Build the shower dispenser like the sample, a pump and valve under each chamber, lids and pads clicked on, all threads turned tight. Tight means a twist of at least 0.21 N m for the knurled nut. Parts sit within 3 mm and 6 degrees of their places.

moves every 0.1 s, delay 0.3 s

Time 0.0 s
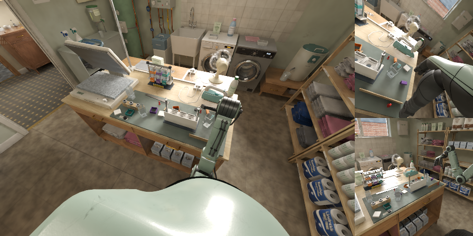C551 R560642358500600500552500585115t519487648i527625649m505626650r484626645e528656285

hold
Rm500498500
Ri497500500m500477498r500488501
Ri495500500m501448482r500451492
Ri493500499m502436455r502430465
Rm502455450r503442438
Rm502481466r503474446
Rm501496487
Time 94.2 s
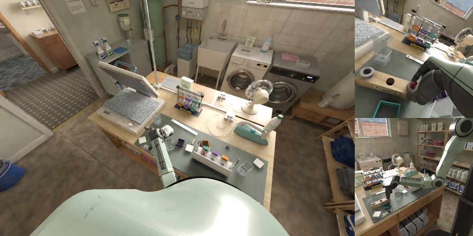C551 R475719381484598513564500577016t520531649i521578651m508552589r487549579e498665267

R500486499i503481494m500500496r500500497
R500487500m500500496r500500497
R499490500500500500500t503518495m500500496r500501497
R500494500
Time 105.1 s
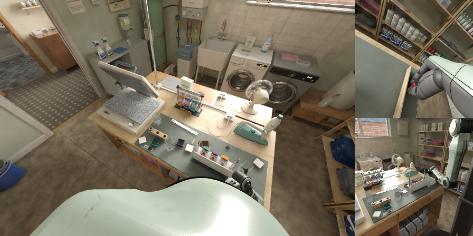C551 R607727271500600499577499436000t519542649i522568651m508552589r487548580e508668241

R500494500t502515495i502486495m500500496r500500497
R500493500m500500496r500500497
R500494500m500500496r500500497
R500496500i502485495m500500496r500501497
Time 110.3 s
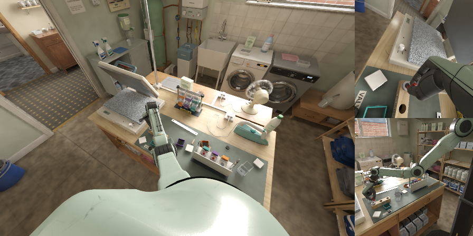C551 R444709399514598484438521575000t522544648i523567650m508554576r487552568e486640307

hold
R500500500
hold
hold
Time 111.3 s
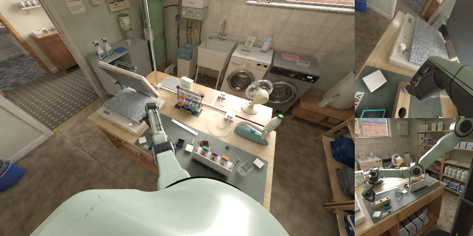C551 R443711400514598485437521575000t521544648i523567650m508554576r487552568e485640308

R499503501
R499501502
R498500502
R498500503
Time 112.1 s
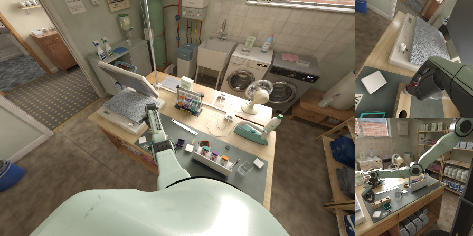C551 R442713401513598485437520575000t521544648i523567650m508554576r487552568e485639309

R505501494511500509500
R505502495509500508500
R503502496507500506500
R502503497504500503500
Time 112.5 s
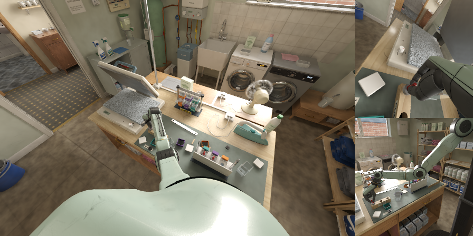C551 R443713400502600498436503577000t521544648i523567650m508554576r487552568e491649297

R502503499502500502500
R501503499
hold
hold
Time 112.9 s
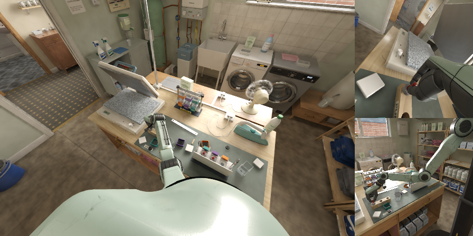C551 R443714399495600507436491576000t521544648i523567650m508554576r487552568e493653292

R500501499t502511497i501487495
R500500499t501505499i500494498
Rt500499500i501500500
Ri501501500
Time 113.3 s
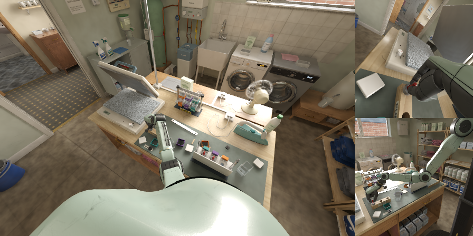C551 R444714399494600508436490576000t521544648i523567650m508554576r487552568e493653292

R500499500
R500498500t500499500i500501500
R500493500499500499500t500498500i499502500
R500488500498500498500t500494500i499506500m500499503r500499502
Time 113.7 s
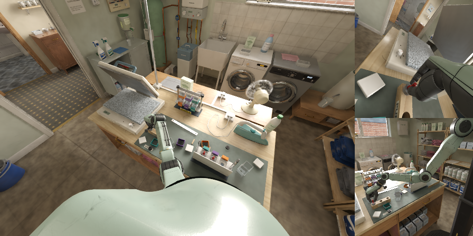C551 R444713398494600507436491576000t520542648i523569651m508554576r487552568e493654292

R500485501497500498500t500495500m500500502r500498506
R500486501496500498500t500498500i499504500m500499508r500499506
R499490501496500497500m500499505r500499507
R499495500496500497500t499500500m500500503r500499506
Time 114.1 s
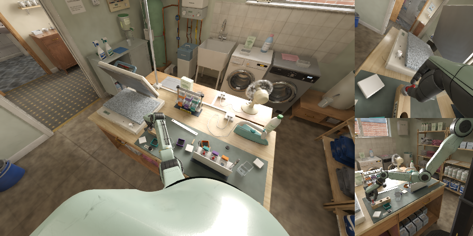C551 R444709398496600505436494576008t520537648i522574650m508553578r487551570e493653293

Rm500500503r500498505
hold
hold
Rm499500503
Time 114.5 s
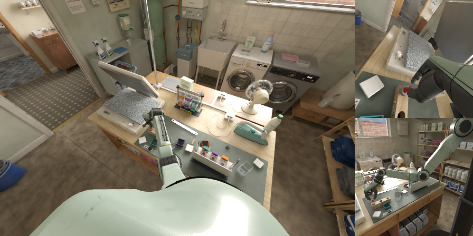C551 R444706398499600500436500577008t519537648i521576651m508553583r487549579e492651296

hold
Rm500500503
Rm500500502
hold
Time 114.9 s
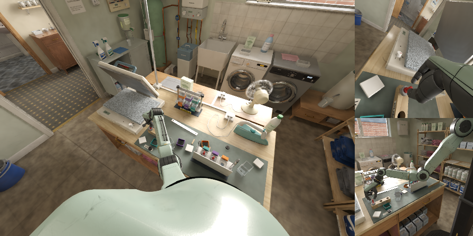C551 R444706398499600500436500577008t519537648i521576651m508552587r487548580e491651296

Rt500501500i500497499
Rt500504501i500494500
Rt500504500
Rt500505500i500495500
Rt500505500i501494500
Rt500505500i501494500
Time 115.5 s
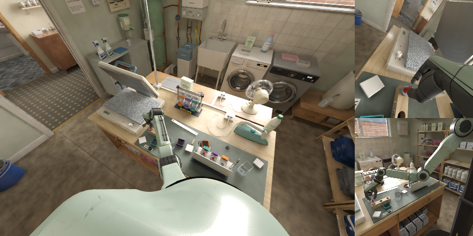C551 R444706398499600500436500577004t519539649i521572650m508552589r487548580e491651296

Rt500505500i501494500
Rt500505500
R500500501t500503500
R501502503t500505498i501493498m500500499r500500499
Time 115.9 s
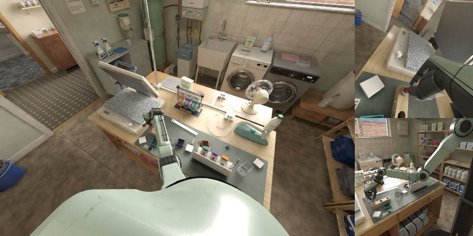C551 R444706398499600500436500577000t520545649i522565651m508552589r487548580e492651296

R501503505t501512496i502487496m500500497r500500497
R500505504t501506498i501493498m500500496r500500496
R500506502t500507498i501492498m500500496r500500496
R500507500t501505499i501496499m500500496r500501497
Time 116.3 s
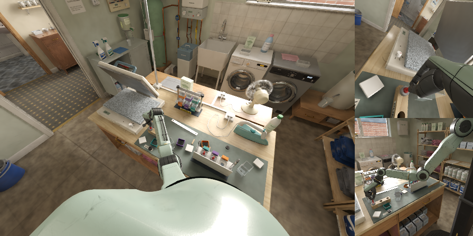C551 R444707399499600500436500577000t520548649i522563651m508552589r487548579e491650296

R500508498t501507498i501493498m500500498
R500510498
R500513498
R500515498t502503499i500497499r500500501
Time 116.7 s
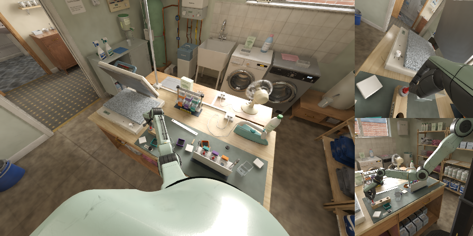C551 R443708400499600500436499577000t519549648i523562650m508552584r487549574e491649298

R500515497t502507498i501492497m500500502
R499506500t502505499i501497499r500500502
Rt502504499i500499500m500500502
R501496499t502511497i501492497m500500499r500500499
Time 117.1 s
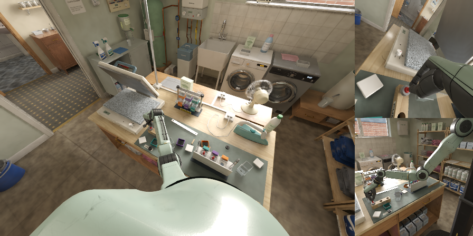C551 R444712399500600499436500576000t518547649i523561650m508552583r487549574e491650297

R501492500t502504499i500501500m500500499r500500499
R500492501t502504499m500500501r500500501
R500493501m500500503r500499503
R500493500m500500503
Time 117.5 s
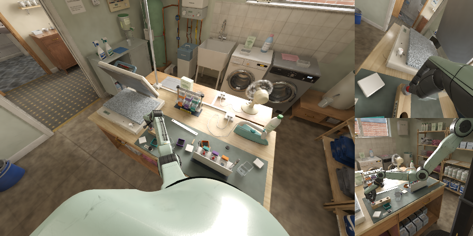C551 R444712399499600500436500577000t518547649i523560650m508552585r487549575e491650297

R500492499m500500502r500500502
Ri499500500m500500502
Ri499501500m500500501r500500501
R500500500t502504499m500500501r500500501
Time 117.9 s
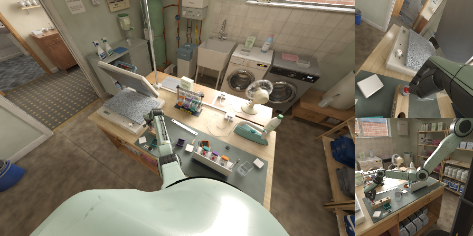C551 R444709399499600500436500577000t518546649i523560650m508552587r487548577e491650297

hold
Rt501503499i500502500
hold
hold
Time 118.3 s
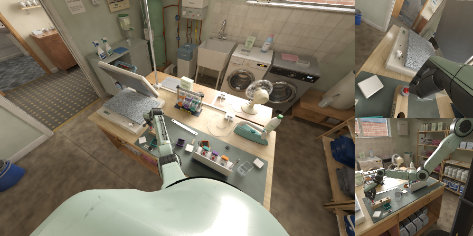C551 R443708399499600500436500577000t518546649i523560650m508552589r487549579e491650297

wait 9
R499502499503498496500t501500499i500505501
R498504498507496492500t501490500i498516502
R498505497510494489500t501479500i497528502
R498506496513492487500t501478500i497529500m500500501r500500501
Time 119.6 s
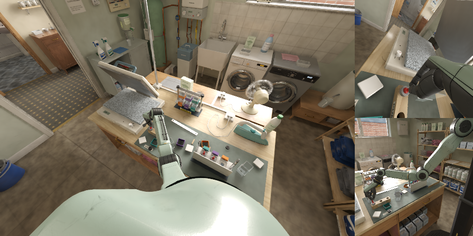C551 R443708399502600501435500576000t518545649i523560650m508552589r487549579e491650296

R498507496513492487500
R498506497512493489500i499507498
R498505498509495492500
R500504498507497494500
